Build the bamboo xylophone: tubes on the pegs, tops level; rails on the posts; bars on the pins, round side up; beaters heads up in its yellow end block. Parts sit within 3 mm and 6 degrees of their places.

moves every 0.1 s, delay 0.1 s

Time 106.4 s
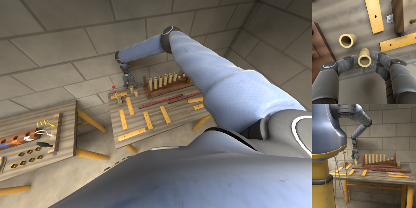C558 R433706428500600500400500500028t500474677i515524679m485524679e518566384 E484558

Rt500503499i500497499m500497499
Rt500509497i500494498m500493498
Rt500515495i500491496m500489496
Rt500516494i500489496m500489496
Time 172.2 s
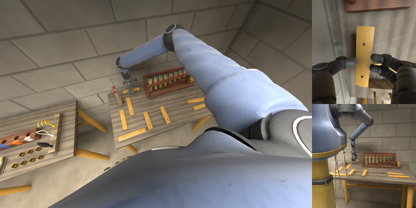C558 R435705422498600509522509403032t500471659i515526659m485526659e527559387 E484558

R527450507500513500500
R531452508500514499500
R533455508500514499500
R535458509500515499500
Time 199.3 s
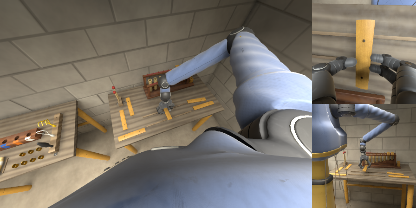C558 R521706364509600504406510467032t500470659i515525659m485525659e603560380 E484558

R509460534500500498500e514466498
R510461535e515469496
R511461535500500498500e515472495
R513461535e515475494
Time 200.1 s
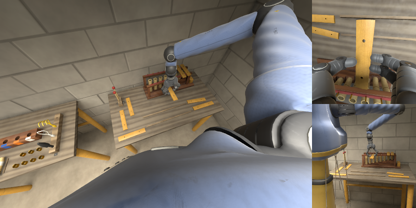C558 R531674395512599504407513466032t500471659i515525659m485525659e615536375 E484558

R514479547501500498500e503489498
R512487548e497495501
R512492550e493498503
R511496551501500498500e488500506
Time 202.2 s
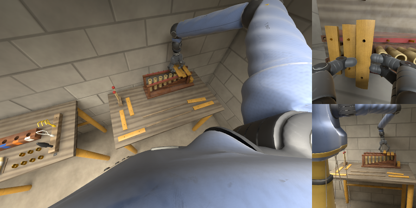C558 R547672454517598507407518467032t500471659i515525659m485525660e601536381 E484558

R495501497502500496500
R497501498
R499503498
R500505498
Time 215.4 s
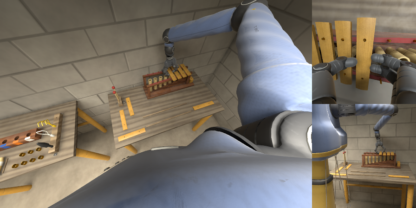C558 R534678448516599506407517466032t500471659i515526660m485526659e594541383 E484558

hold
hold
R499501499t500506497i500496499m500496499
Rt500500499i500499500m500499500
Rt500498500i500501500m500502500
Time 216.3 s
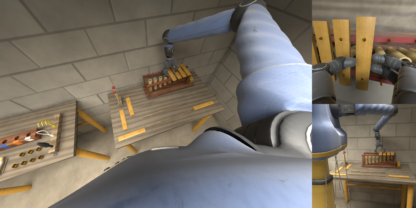C558 R533679449516599506407517467040t500468658i515530660m485531660e594542384 E484558

hold
R501499498
hold
Rt500497502
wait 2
R500493499t500494504i500503502m500503502
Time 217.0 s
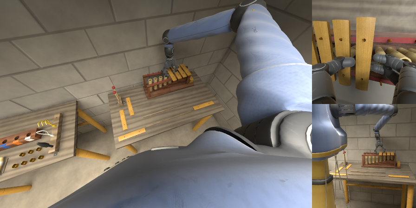C558 R534679449516599506407517466044t500466658i515532660m485533660e594541384 E484558

R499486498t500493504
R494482493t500496502
R487481487500500501500t500501499
R476482478e496493501
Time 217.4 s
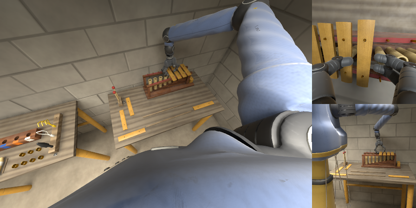C558 R532674447515599506407516467052t500460662i515535661m485535661e596538383 E484558

R467484470499500502500t500502499e492492502
R461487465498500502500
R460490464498500502500t500501500
R460493464499500503500
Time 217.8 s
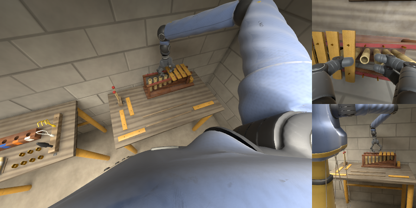C558 R518668435513599505407514466050t500463660i515535662m485535661e592535384 E484558

R459496463499500503500e484504505
R459499463498500503500e481504506
R457502463e479507506
R458506463499500502500e476510506
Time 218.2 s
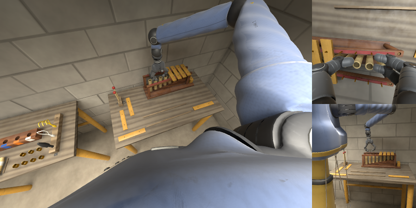C558 R501670419509600504406510466049t500463660i515535662m485535661e584539386 E484558

R458507462499500502500e475512506
R458506464e472511506
R460513462e468513506
R461515462
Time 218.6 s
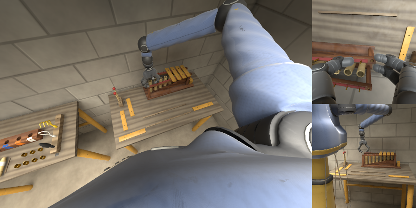C558 R483675404507600503406508466049t500463660i515535662m485535661e572544389 E484558

R462513463
R462515464
R462518463
R462519463e461519501
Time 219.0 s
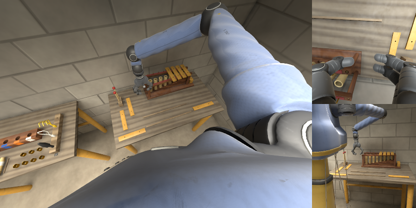C558 R467680389507600503406508466049t500463660i515535662m485535661e556550390 E484558

R463520465e460519499
R464521465e460523497
R463521465e459523495
R464524465e461524494
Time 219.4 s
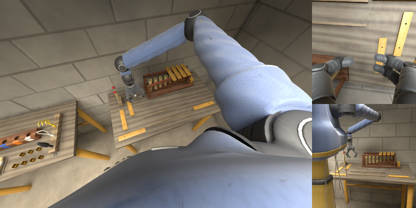C558 R452688374507600503406508466049t500463660i515535662m485535661e538557389 E484558

R464523466e461525492
R464524466e460525490
R464524466e460525488
R465525467e460525486
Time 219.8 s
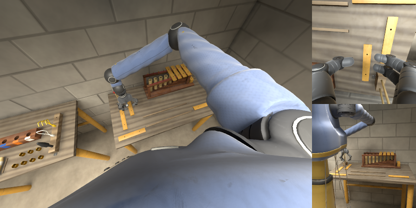C558 R436698360507600502406508466049t500463660i515535662m485535661e520567385 E484558

R467526468
R472526474
R479526480
R487523487
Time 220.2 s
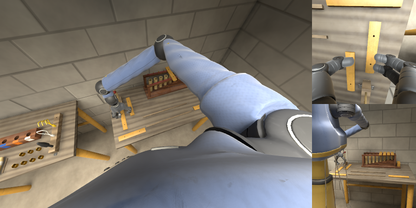C558 R424710348507600502406508466049t500463660i515535662m485535661e506577379 E484558

R493519493
R498515497
R500509499
R500504499
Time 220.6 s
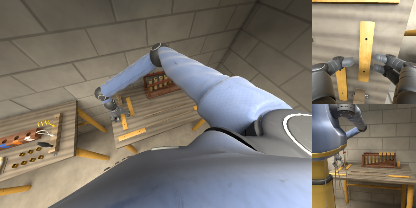C558 R421718345507600502406508466049t500463660i515535662m485535661e504582377 E484558

R500502499
hold
hold
hold
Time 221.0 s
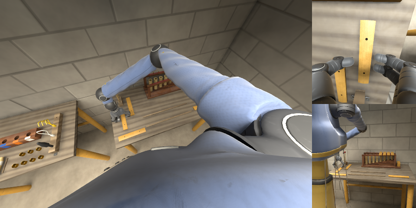C558 R421719346507600503406507466049t500463660i515535662m485535661e504583377 E484558

R498505500t500501499i500499500m500499500
R497512500t500504498i500497499m500497499e495506496
R498516499t500502499i500499499m500499499
R499514499t500504499i500497499m500496499
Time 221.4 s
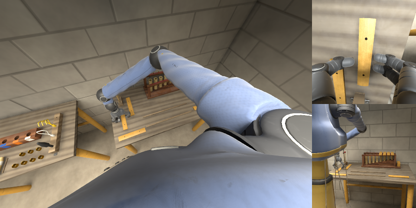C558 R420724346507600502406507466045t500466659i515533661m485534661e503585375 E484558

R500511499t500506498i500495498m500495498
R500507499t500499500i500500499m500500499
Rm500502500
R500501499i500504501
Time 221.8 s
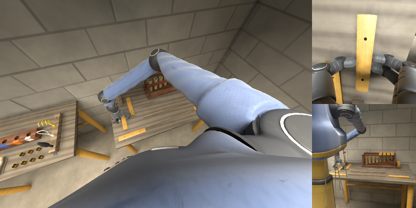C558 R421727346507600502406507466041t500467658i515531659m485531659e503587375 E484558

Rm500504501
Ri500504502
Rt500502500i500498502m500498502
Rt500503500i500496501m500496501
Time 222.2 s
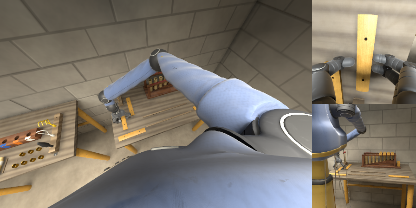C558 R420727346506600502406507466043t500465659i515531659m485532659e503588375 E484558

hold
Rt500506500i500496501m500495501
Ri500496501m500496501
Rt500499500i500500501m500499501
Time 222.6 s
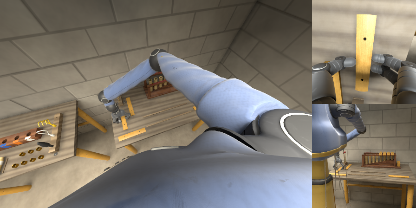C558 R420727346506600502406507466035t500470659i515528660m485528660e503587375 E484558

Rt500503498i500497499m500497499
Rt500508496i500493497m500493497
Rt500513494i500490496m500491496
Rt500511495
Rt500512495i500490497m500490497
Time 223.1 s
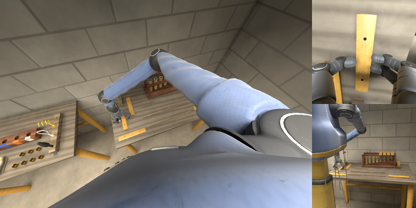C558 R420727346506600502406507466033t500471658i515527659m485527659e503588375 E484558

hold
Rt500511496
hold
R500498499
R500496499
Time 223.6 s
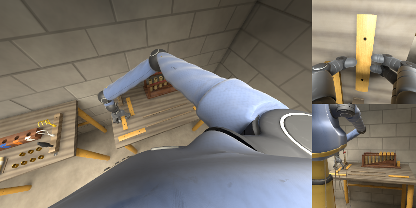C558 R420727346507600503406507466033t500471658i515526659m485526659e503587375 E484558

R500493499
R500489499
R501483501
R504479503
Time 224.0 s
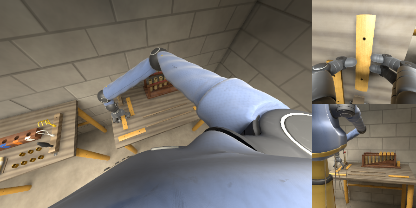C558 R421724346507600503406507466032t500470659i515525659m485525659e504585376 E484558

R511475510e511481510
R518472517500500499500
R524471525
R529470529500500498500
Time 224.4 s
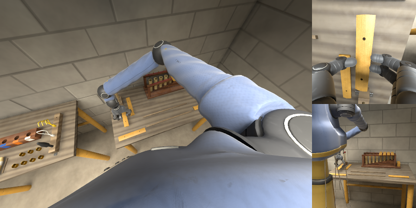C558 R426713352507600503406508466032t500470659i515525659m485525659e512576381 E484558

R531469531
R530469531501500498500e532472513
R529469532e530472511
R529468531500500498500e531472510
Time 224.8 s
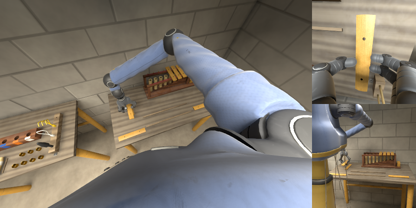C558 R439700365509600504406509466032t500470659i515525659m485525659e526564387 E484558

R530469532500500498500t500513493
R530469531
R529469532501500498500e525466505
R530471532e519456504
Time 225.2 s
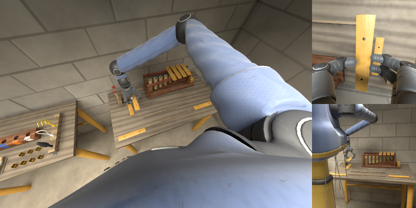C558 R452687379510599504407511466032t500470659i515525659m485525659e540550390 E484558

R530471532500500498500e523461502
R532472532500500498500
R533476532500500498500
R534476534501500498500
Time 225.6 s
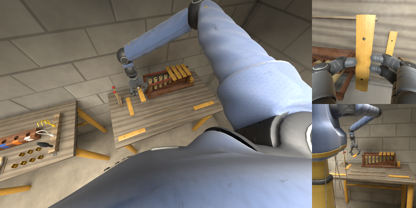C558 R466675394512599505407513466032t500470659i515525659m485525659e552537390 E484558

R536481533e528484498
R537483533501500498500
R538486533
R540491533
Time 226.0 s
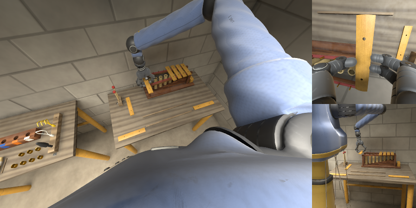C558 R482667409514599506407515466032t500470659i515525659m485525659e565530389 E484558

R540495534501500499500e526496497
R540496534e522497497
R539498533501500499500e524498496
R540501532
